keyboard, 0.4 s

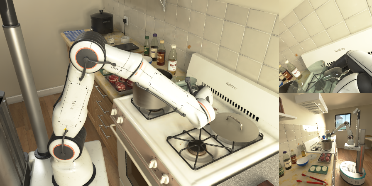R 209 562 935, -43 42 80, 88 0 47, 107, tips 28 2 178, 32 134 181, 4 128 179, -20 123 177, -43 112 157. Base. Camera 793, 0 51 86, 100 0 0

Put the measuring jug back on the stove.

> d42 f29 s80 i7 j3 x14
